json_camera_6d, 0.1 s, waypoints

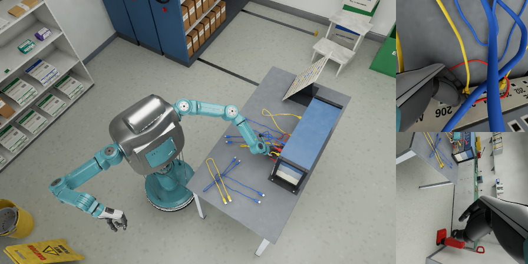R -375 463 1336, 16 90 40, 98 -18 0, 15, tips 15 26 124, 15 68 126, 6 44 74. L 568 111 1851, 98 -18 2, -9 -57 -82, 0, tips 16 -36 124, 17 -57 126, 7 -45 63. Base. Camera 2526, -9 -52 -85
{"right": {"position": [-0.375, 0.463, 1.336], "rotation": [-0.073, -0.398, 0.915, 0.984, -0.176, 0.002], "gripper": 0.015, "thumb": [0.015, 0.026, 0.124], "index": [0.015, 0.068, 0.126], "middle": [0.006, 0.044, 0.074]}, "left": {"position": [0.568, 0.111, 1.851], "rotation": [-0.163, -0.804, 0.572, -0.087, -0.566, -0.820], "gripper": 0.000, "thumb": [0.016, -0.036, 0.124], "index": [0.017, -0.057, 0.126], "middle": [0.007, -0.045, 0.063]}, "base": [0.000, 0.000, 0.000]}

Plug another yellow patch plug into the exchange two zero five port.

{"right": {"position": [-0.373, 0.464, 1.335], "rotation": [-0.074, -0.399, 0.914, 0.985, -0.175, 0.003], "gripper": 0.014, "thumb": [0.015, 0.025, 0.124], "index": [0.015, 0.068, 0.126], "middle": [0.006, 0.044, 0.074]}, "left": {"position": [0.578, 0.116, 1.847], "rotation": [-0.151, -0.796, 0.586, -0.109, -0.575, -0.811], "gripper": 0.000, "thumb": [0.019, -0.068, 0.109], "index": [0.022, -0.026, 0.109], "middle": [0.007, -0.045, 0.063]}, "base": [0.000, 0.000, 0.000]}
